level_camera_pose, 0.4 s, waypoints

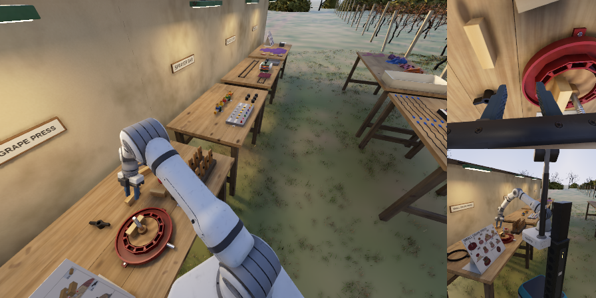R -447 720 464, -13 93 -35, 94 0 -35, 44. Base. Camera 844, 0 67 75, 100 0 0
R388680366487593465594500465044 B500500500

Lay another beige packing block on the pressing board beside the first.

R378686384491596475594500467044 B501500500
